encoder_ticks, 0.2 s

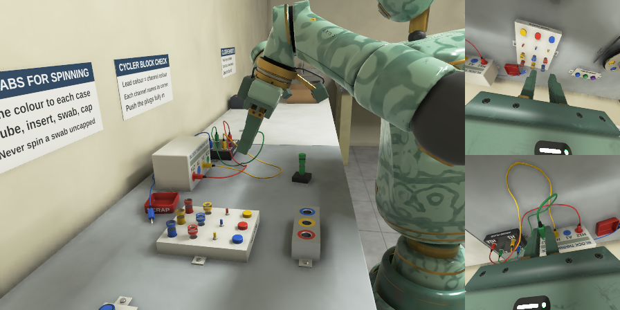R joints 123 14 -103 96 -112 91 -131, 527 -10 151, 27 3 -96, -9 100 0, 12. L joints 145 85 -106 131 129 -115 89, 418 374 221, 40 5 -92, -10 99 1, 25. Torso joints 255. Base. Camera 246 925 397, 32 -89 -32, -94 -32 -5
3444,2205,871,3136,769,3078,558,12,3694,3016,840,3540,3521,745,3058,25,255,0,0,2048

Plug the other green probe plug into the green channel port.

3371,2190,832,3049,741,3014,524,0,3694,3016,839,3540,3521,745,3058,25,255,0,0,2048
